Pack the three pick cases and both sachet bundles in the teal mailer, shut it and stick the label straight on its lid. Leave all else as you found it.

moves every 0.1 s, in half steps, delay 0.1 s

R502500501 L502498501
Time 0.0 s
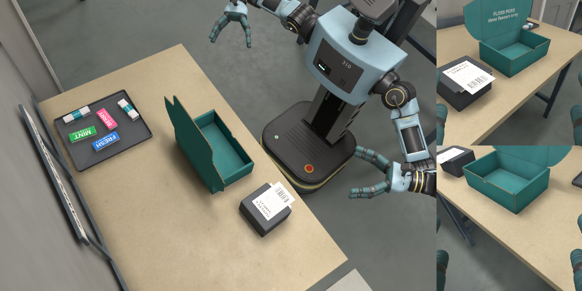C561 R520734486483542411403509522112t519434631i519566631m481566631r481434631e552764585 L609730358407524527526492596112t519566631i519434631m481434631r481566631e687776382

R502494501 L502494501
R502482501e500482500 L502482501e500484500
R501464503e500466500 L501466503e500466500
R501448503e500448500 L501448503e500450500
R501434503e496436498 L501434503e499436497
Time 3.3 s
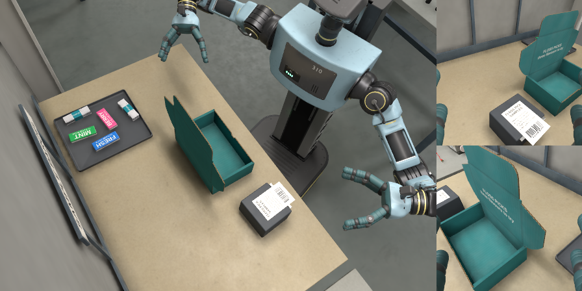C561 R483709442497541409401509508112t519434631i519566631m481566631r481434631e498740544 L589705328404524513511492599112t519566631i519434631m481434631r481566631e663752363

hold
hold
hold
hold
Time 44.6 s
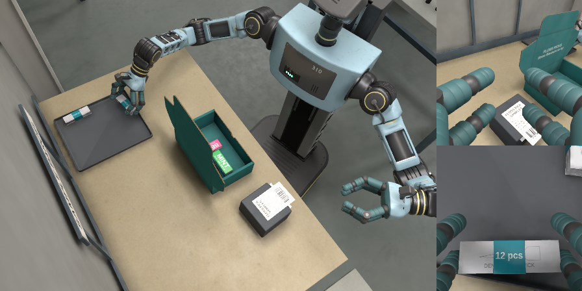C561 R427769438454577456430500571070t519456631i519543631m481550631r481451631e491759519 L588705328404524513511492599024t519520631i519480631m481480631r481520631e663752363

R605482520482466521500m500486500r500514500
R629490524485464515500m500485500r500515500
R641492527488460508500m500485500r500515500
R643486524489458500500m500484500r500516500
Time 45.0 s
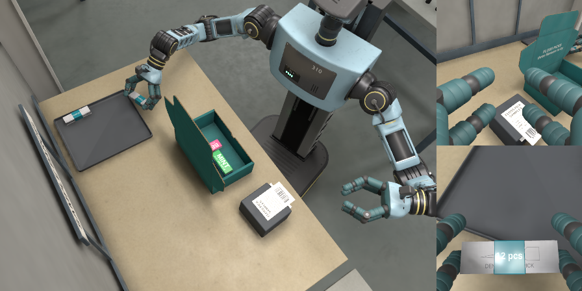C561 R443765441456568441418498558071t519456631i519543631m481548630r481452630e500764529 L588705328404524513511492599024t519520631i519480631m481480631r481520631e663752363

R642480519492452494500m500484500r500516500
R639468507493448490500m500483500r500517500
R636460490495442487500r500517500
R626452466498440490500m500483500r500517500e471480496
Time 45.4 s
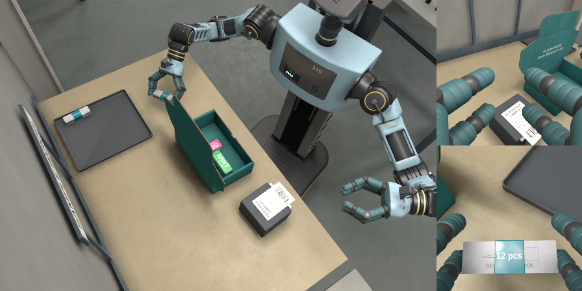C561 R465762443474565429407502536071t519456631i519543631m481547631r481454631e511770535 L588705328404524513511492599024t519520631i519480631m481480631r481520631e663752363

R617448442499440493500m500482500r500517500
R609450421500440500500r500517500
R600454407502442505500r500517500
R594466397503440508500m500482499r500518499
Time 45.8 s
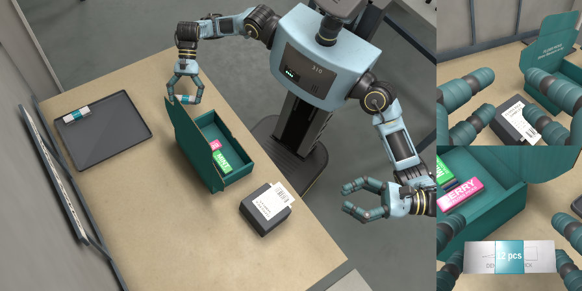C561 R484754433499566425400504505071t519456631i519543631m481545631r481455631e505766533 L588705328404524513511492599024t519520631i519480631m481480631r481520631e663752363

R585482391507440510500e404428416
R574498391508436508500e423464378
R562510390510434507500m500482499
R546512400511436505500
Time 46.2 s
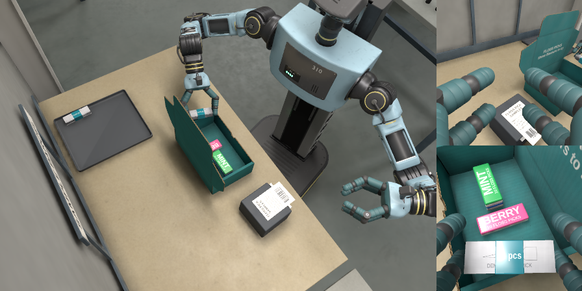C561 R498752416520569430404500472071t519456631i519543631m481545631r481456631e490755522 L588705328404524512511492599024t519520631i519480631m481480631r481520631e663752363

R531510415510444507500
R521504444507462505500
R511502470r500518499
hold
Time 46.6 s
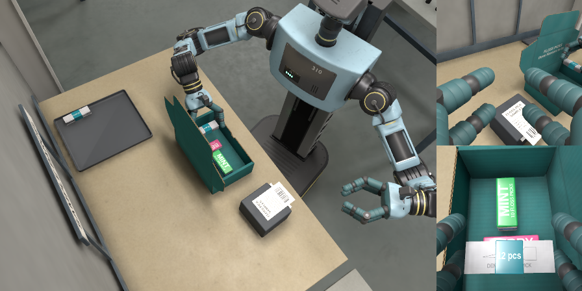C561 R503753404536573442415500447071t519456631i519543631m481544631r481456631e485756501 L588705328404524512511492599024t519520631i519480631m481480631r481520631e663752363

hold
hold
Rm500482499
R502502501
R503522497504500502500
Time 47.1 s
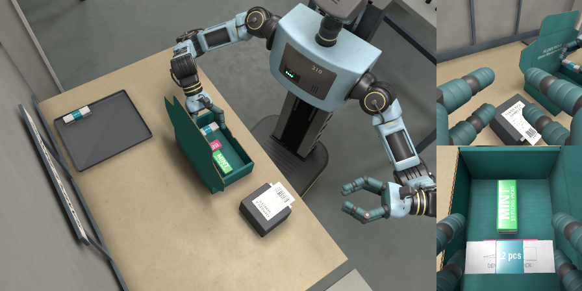C561 R503753403537573443416500445071t519456631i519543631m481544631r481456631e485755498 L588705328404524513511492599024t519520631i519480631m481480631r481520631e663752363

R508546492507500505500
R509566489512500507500r500517500
R511576485512500507500
R509570489510500507500
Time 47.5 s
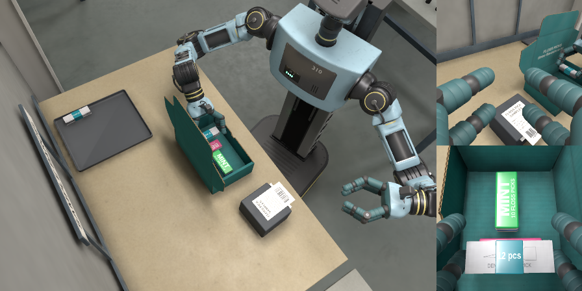C561 R504761401535576446416500445071t519456631i519543631m481544631r481456631e485757498 L588705328404524513511492599024t519520631i519480631m481480631r481520631e663752363

R508560492508500506500r500517499
R505548498
R502540501t500494500i500506500m500489501r500511500
R501528503t500482500i500518500m500503504r500496503
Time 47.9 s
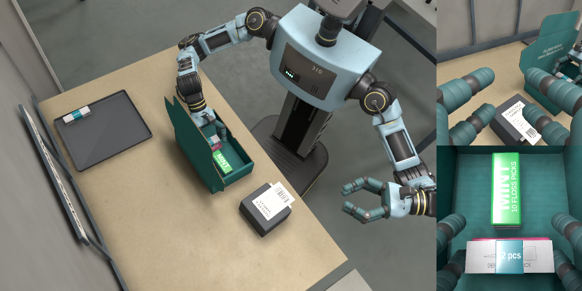C561 R505770400533580449416500445071t519456631i519543631m481544631r481456632e487759497 L588705328404524513511492599024t519520631i519480631m481480631r481520631e663752363

Rt500482500i500519500m500508504r500491503
R499506502m500511502r500488502
Rm500513499r500487499
Rm500512497r500489498
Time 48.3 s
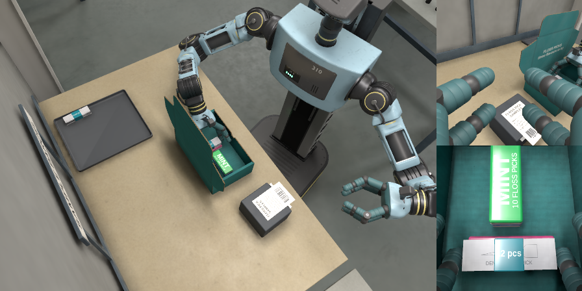C561 R505773400533580450416500445108t519437631i519562631m481552635r481447634e487760498 L588705328404524513511492599024t519520631i519480631m481480631r481520631e663752363

Rr500492497
Rm500505498
R501498503
Rm500501499
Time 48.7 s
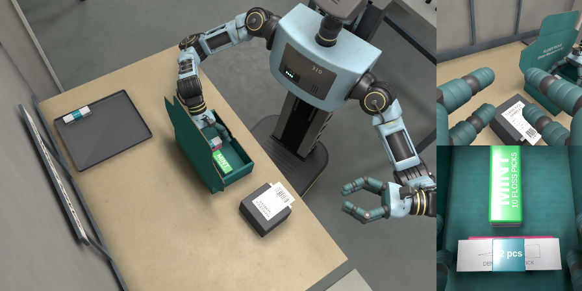C561 R505773400533580450416500445110t519437631i519563631m481562632r481437631e487760498 L588705328404524513511492599024t519520631i519480631m481480631r481520631e663752363

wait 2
R500468504498500499500
R498434505496500498500t500506500i500494500m500494500r500506500
R493396516488502493500t500512500i500488500m500488500r500512500
R489376530481504489500t500512500i500489500m500488500r500512500
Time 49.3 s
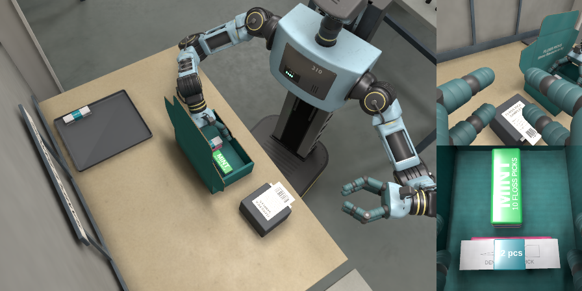C561 R505769400533579449416500445108t519438631i519562631m481562631r481438631e487759497 L588705328404524513511492599024t519520631i519480631m481480631r481520631e663752363

R488380558474520489500t500511500i500489500m500489500r500511500
R487400588472534490500t500512500i500489500m500489500r500511500
R477440612475544491500t500512500i500489500m500489500r500511500
R466478623480544491500t500511500i500489500m500489500r500511500e554498670
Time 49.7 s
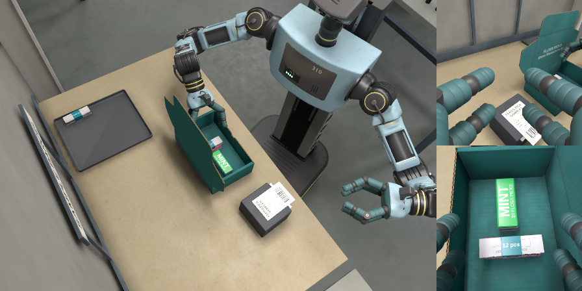C561 R503751407532571437412498453078t519454631i519548632m481547631r481452631e485755505 L588705328404524513511492599024t519520631i519480631m481480631r481520631e663752363

R448510622485546494500t500512500i500489500m500489500r500511500e585542640
R429532617489548495500t500510500i500489500m500489500r500511500e610576603
R405548607495554498500t500505500i500490500m500495500r500510500
R386556594498558499500t500503500i500495500m500495500r500505500
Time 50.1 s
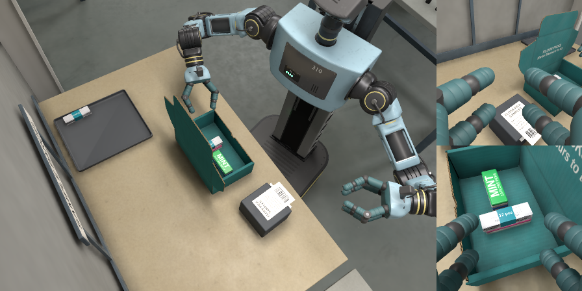C561 R497748423520563425404498473054t519467631i519537632m481536631r481463631e496760528 L589705328404524513511492599024t519520631i519480631m481480631r481520631e663752363

R374558573502562501500t500502499i500498499m500497499r500502499
R364558549504564502500t500506498i500493498m500491498r500507498
R357552527503564503500t500501500i500498500m500498500r500502500
R352546509503564503500m500499500
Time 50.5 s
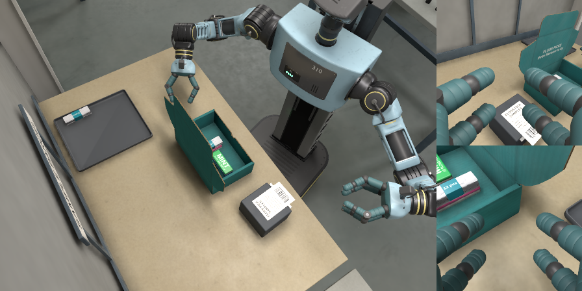C561 R479756436497561420400499503043t519472631i519530631m481530631r481470631e509769535 L588705328404524513511492599024t519520631i519480631m481480631r481520631e663752363

R349538495503560503500
R349530486503558503500r500499500
R349522481503554503500
R348516479501552503500
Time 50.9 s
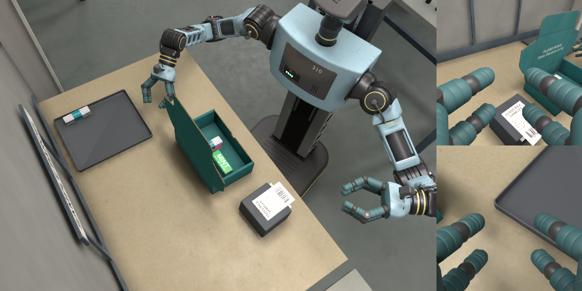C561 R453764436469562428408498538040t519472631i519529631m481528631r481472631e506768532 L588705328404524513511492599024t519520631i519480631m481480631r481520631e663752363

R346510482502548501500
R343504483503544499500
R343498490503542497500
R343492494504538495500
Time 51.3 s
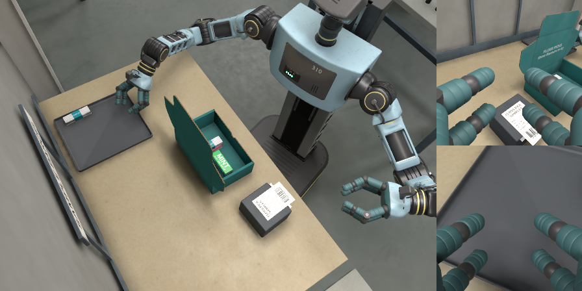C561 R428766433452563439420498560041t519472631i519529631m481528631r481472631e496763523 L588705328404524512511492599024t519520631i519480631m481480631r481520631e663752363

R342486500505536493500
R344482506506534492500
R359480508506530492500
R378478509505526493500
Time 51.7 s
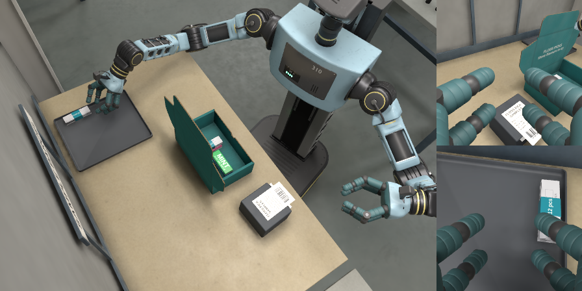C561 R403765432444566450434500575041t519472631i519529631m481528631r481472631e487757507 L588705328404524512511492599024t519520631i519480631m481480631r481520631e663752363

R416482507504518495500
R454488506
R481494503502506501500
hold
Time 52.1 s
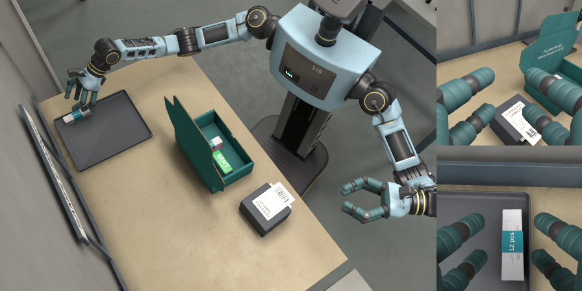C561 R387762433442570458442501581041t519472631i519529631m481528631r481472631e482748494 L588705328404524512511492599024t519520631i519480631m481480631r481520631e663752363

hold
hold
R501508487485500500500
R500520471471500500500
